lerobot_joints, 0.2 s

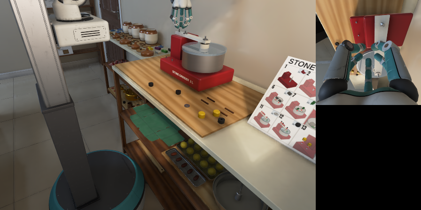R joints -3 32 94 0 53 60, 633 29 1137, 0 0 -100, 54 -84 0, 33, tips 0 -25 147, 24 -8 147, 14 20 146, -14 20 146, -23 -7 147. Torso joints 854. Base. Camera -114 -933 1347, 45 72 -53, 85 -52 0
{"j1.pos": -2.8, "j2.pos": 32.3, "j3.pos": 94.1, "j4.pos": 0.2, "j5.pos": 53.2, "j6.pos": 60.1, "grip.pos": 21, "thumb_x.pos": 0.0, "thumb_y.pos": -24.9, "thumb_z.pos": 146.8, "index_x.pos": 23.7, "index_y.pos": -7.6, "index_z.pos": 146.5, "middle_x.pos": 14.5, "middle_y.pos": 20.0, "middle_z.pos": 146.2, "ring_x.pos": -14.2, "ring_y.pos": 19.9, "ring_z.pos": 146.3, "little_x.pos": -23.3, "little_y.pos": -7.4, "little_z.pos": 146.6, "t1.pos": 854.1, "forward.pos": 0.0, "left.pos": 0.0, "turn_left.pos": 0.0}

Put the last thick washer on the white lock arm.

{"j1.pos": -2.1, "j2.pos": 28.9, "j3.pos": 99.9, "j4.pos": 0.2, "j5.pos": 51.7, "j6.pos": 62.4, "grip.pos": 21, "thumb_x.pos": 0.0, "thumb_y.pos": -24.6, "thumb_z.pos": 146.7, "index_x.pos": 23.4, "index_y.pos": -7.5, "index_z.pos": 146.5, "middle_x.pos": 14.5, "middle_y.pos": 20.2, "middle_z.pos": 146.2, "ring_x.pos": -14.2, "ring_y.pos": 20.1, "ring_z.pos": 146.3, "little_x.pos": -23.5, "little_y.pos": -7.4, "little_z.pos": 146.6, "t1.pos": 854.0, "forward.pos": 0.0, "left.pos": -0.2, "turn_left.pos": 0.0}
